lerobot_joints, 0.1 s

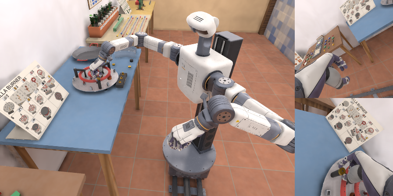R joints 92 68 -85 99 73 -65 32, 601 -371 113, 0 0 -100, 100 2 0, 2, tips 2 34 124, 28 57 126, 7 45 70, -10 42 62, -21 41 56. L joints 84 95 -55 116 102 -78 5, 420 410 223, 0 -1 -100, -94 34 0, 25, tips 15 -27 124, 24 -67 126, 7 -67 126, -10 -40 66, -21 -40 60. Torso joints 564. Base. Camera 709 778 819, -30 -72 -63, -92 39 -1
{"right_j1.pos": 92.0, "right_j2.pos": 68.3, "right_j3.pos": -85.1, "right_j4.pos": 98.6, "right_j5.pos": 73.1, "right_j6.pos": -64.5, "right_j7.pos": 32.5, "right_grip.pos": 2, "right_thumb_x.pos": 2.1, "right_thumb_y.pos": 33.9, "right_thumb_z.pos": 124.2, "right_index_x.pos": 27.6, "right_index_y.pos": 57.3, "right_index_z.pos": 125.7, "right_middle_x.pos": 6.7, "right_middle_y.pos": 44.8, "right_middle_z.pos": 70.0, "right_ring_x.pos": -10.0, "right_ring_y.pos": 41.6, "right_ring_z.pos": 62.1, "right_little_x.pos": -21.5, "right_little_y.pos": 40.8, "right_little_z.pos": 55.8, "left_j1.pos": 84.2, "left_j2.pos": 94.8, "left_j3.pos": -55.5, "left_j4.pos": 116.5, "left_j5.pos": 101.6, "left_j6.pos": -78.3, "left_j7.pos": 5.0, "left_grip.pos": 26, "left_thumb_x.pos": 14.8, "left_thumb_y.pos": -26.7, "left_thumb_z.pos": 124.3, "left_index_x.pos": 23.8, "left_index_y.pos": -66.8, "left_index_z.pos": 125.5, "left_middle_x.pos": 6.8, "left_middle_y.pos": -66.6, "left_middle_z.pos": 125.6, "left_ring_x.pos": -9.8, "left_ring_y.pos": -39.9, "left_ring_z.pos": 66.0, "left_little_x.pos": -21.2, "left_little_y.pos": -39.5, "left_little_z.pos": 59.5, "t1.pos": 563.9, "forward.pos": 0.0, "left.pos": 0.0, "turn_left.pos": 0.0}

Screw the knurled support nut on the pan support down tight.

{"right_j1.pos": 92.0, "right_j2.pos": 68.3, "right_j3.pos": -85.1, "right_j4.pos": 98.6, "right_j5.pos": 73.1, "right_j6.pos": -64.5, "right_j7.pos": 32.4, "right_grip.pos": 0, "right_thumb_x.pos": 10.8, "right_thumb_y.pos": 40.3, "right_thumb_z.pos": 123.3, "right_index_x.pos": 23.1, "right_index_y.pos": 51.3, "right_index_z.pos": 122.7, "right_middle_x.pos": 6.7, "right_middle_y.pos": 44.7, "right_middle_z.pos": 69.1, "right_ring_x.pos": -10.1, "right_ring_y.pos": 41.6, "right_ring_z.pos": 62.3, "right_little_x.pos": -21.1, "right_little_y.pos": 40.9, "right_little_z.pos": 55.7, "left_j1.pos": 84.2, "left_j2.pos": 94.8, "left_j3.pos": -55.5, "left_j4.pos": 116.4, "left_j5.pos": 101.6, "left_j6.pos": -78.3, "left_j7.pos": 4.9, "left_grip.pos": 26, "left_thumb_x.pos": 14.8, "left_thumb_y.pos": -26.4, "left_thumb_z.pos": 124.5, "left_index_x.pos": 23.9, "left_index_y.pos": -66.8, "left_index_z.pos": 125.6, "left_middle_x.pos": 6.8, "left_middle_y.pos": -66.6, "left_middle_z.pos": 125.6, "left_ring_x.pos": -9.8, "left_ring_y.pos": -39.9, "left_ring_z.pos": 65.8, "left_little_x.pos": -21.5, "left_little_y.pos": -39.6, "left_little_z.pos": 59.0, "t1.pos": 563.8, "forward.pos": 0.0, "left.pos": 0.0, "turn_left.pos": 0.0}
